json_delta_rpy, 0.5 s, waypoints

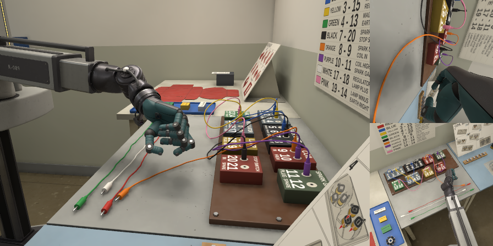R 717 -252 78, 8 -85 -52, 99 14 -7, 6, tips 18 30 104, 18 65 105, 6 36 87, -8 31 78, -18 32 70. Base. Camera 861 -760 314, -19 93 -30, 98 20 -2

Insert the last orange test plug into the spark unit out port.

{"arm": {"position": {"x": -84.9, "y": -45.4, "z": -41.5}, "rotation": {"roll": 0.4, "pitch": 1.8, "yaw": -18.0}, "thumb": {"thumb_x": 0.0, "thumb_y": 0.5, "thumb_z": -0.5}, "index": {"index_x": -0.1, "index_y": -0.2, "index_z": 0.0}, "middle": {"middle_x": -0.3, "middle_y": 0.5, "middle_z": -0.6}, "ring": {"ring_x": 0.0, "ring_y": -0.1, "ring_z": -0.4}, "little": {"little_x": 0.2, "little_y": 0.8, "little_z": 0.8}}}
